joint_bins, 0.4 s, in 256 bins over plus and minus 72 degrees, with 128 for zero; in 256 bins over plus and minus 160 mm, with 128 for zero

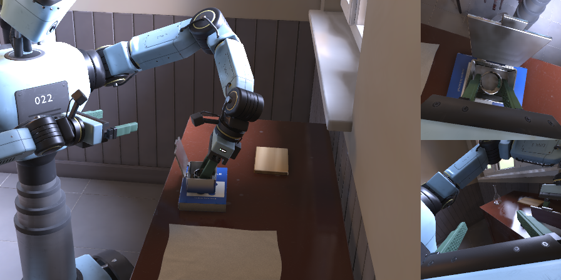R joints 87 33 -88 125 -43 17 -51, 280 105 1006, -24 96 -16, 97 24 1, 110. L joints -57 142 40 83 -33 76 -111, 457 243 891, -29 -33 -90, -75 66 0, 43. Torso joints 151. Camera 1430 -524 1583, -70 57 -44, 62 78 2

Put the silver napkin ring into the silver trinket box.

128 128 128 128 128 128 128 255 128 128 128 127 128 129 127 124 128
